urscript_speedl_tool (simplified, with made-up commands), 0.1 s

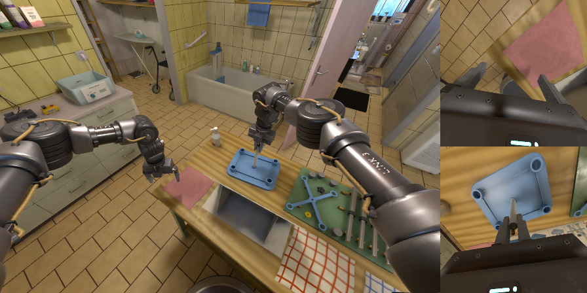R 186 570 557, 0 100 0, 81 0 -59, 15. L -251 627 419, 0 100 0, 100 0 5, 110. Base. Camera 735, 0 71 71, 100 0 0

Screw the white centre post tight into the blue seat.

right: speedl(in_tool([0.001, -0.004, 0.000, 0.00, 0.00, 0.02]), a=5)
right: rq_move(225)
left: speedl(in_tool([0.000, 0.000, 0.000, 0.00, 0.00, 0.00]), a=5)
left: rq_move(0)
set_base([0.000, 0.000, 0.00])
